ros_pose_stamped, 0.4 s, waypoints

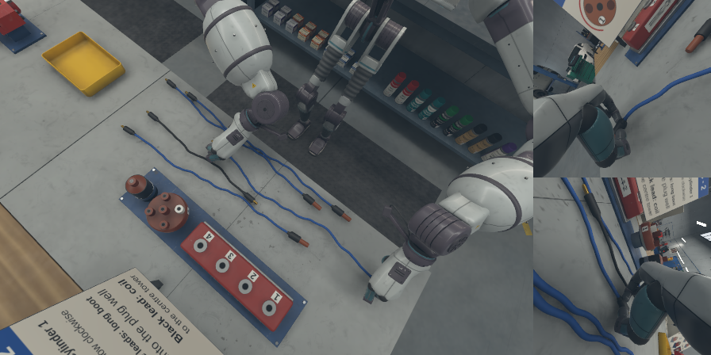R 785 -82 6, 1 -59 -81, 100 3 0, 2, tips 24 42 133, 27 74 134, 9 56 79. L 805 547 27, 0 32 -95, -100 0 0, 4, tips 25 -42 132, 26 -77 135, 9 -56 79. Base. Camera 994 231 719, -31 -16 -94, -64 77 8
right_pose: {position: {x: 0.7848, y: -0.0824, z: 0.0063}, orientation: {x: 0.663, y: 0.681, z: -0.218, w: 0.223}}
right_gripper: {position: 0.0024}
right_thumb: {thumb_x: 0.0239, thumb_y: 0.0418, thumb_z: 0.1333}
right_index: {index_x: 0.0269, index_y: 0.0736, index_z: 0.1340}
right_middle: {middle_x: 0.0085, middle_y: 0.0556, middle_z: 0.0790}
left_pose: {position: {x: 0.8049, y: 0.5474, z: 0.0272}, orientation: {x: -0.699, y: 0.697, z: 0.114, w: 0.115}}
left_gripper: {position: 0.0043}
left_thumb: {thumb_x: 0.0245, thumb_y: -0.0416, thumb_z: 0.1322}
left_index: {index_x: 0.0264, index_y: -0.0773, index_z: 0.1348}
left_middle: {middle_x: 0.0088, middle_y: -0.0555, middle_z: 0.0788}
base: {forward: 0.0000, left: 0.0000, turn_left: 0.000}

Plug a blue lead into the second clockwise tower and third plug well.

right_pose: {position: {x: 0.7847, y: -0.0824, z: 0.0083}, orientation: {x: 0.663, y: 0.681, z: -0.218, w: 0.223}}
right_gripper: {position: 0.0000}
right_thumb: {thumb_x: 0.0249, thumb_y: 0.0468, thumb_z: 0.1303}
right_index: {index_x: 0.0279, index_y: 0.0697, index_z: 0.1330}
right_middle: {middle_x: 0.0085, middle_y: 0.0547, middle_z: 0.0794}
left_pose: {position: {x: 0.8045, y: 0.5254, z: 0.0528}, orientation: {x: -0.707, y: 0.708, z: 0.002, w: 0.004}}
left_gripper: {position: 0.0003}
left_thumb: {thumb_x: 0.0255, thumb_y: -0.0507, thumb_z: 0.1291}
left_index: {index_x: 0.0286, index_y: -0.0672, index_z: 0.1308}
left_middle: {middle_x: 0.0088, middle_y: -0.0547, middle_z: 0.0795}
base: {forward: -0.0004, left: 0.0005, turn_left: 0.000}
